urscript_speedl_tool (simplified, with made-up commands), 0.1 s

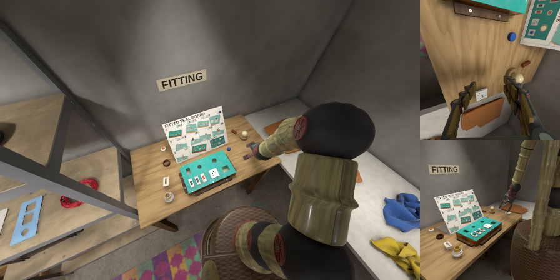R 289 797 505, 11 83 55, -48 -44 76, 70. Base. Camera 908, 0 80 60, 100 0 0

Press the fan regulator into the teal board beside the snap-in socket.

speedl(in_tool([-0.203, -0.019, 0.091, 0.04, -0.20, -0.10]), a=5)
rq_move(120)
set_base([0.000, 0.000, 0.00])
